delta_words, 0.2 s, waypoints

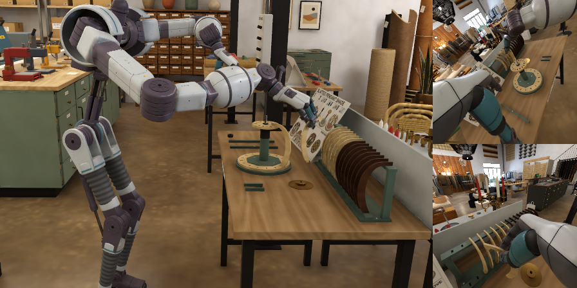R 369 391 1644, 50 82 28, 57 -7 -82, 0, tips 22 47 154, 30 68 154, 6 67 153. L 55 316 2000, 0 100 1, -83 -1 55, 86, tips 21 14 152, 22 -130 153, 9 -54 93. Base. Camera 1437, 1 29 96, 100 -2 0

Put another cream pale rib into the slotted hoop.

R left 25 near 45 tipaway 1 ccw 12 tipleft 1 close 1t500509497i500494498m500495498 L right 0 tipaway 0 close 1t500500500i500500500m500500500 B500500500
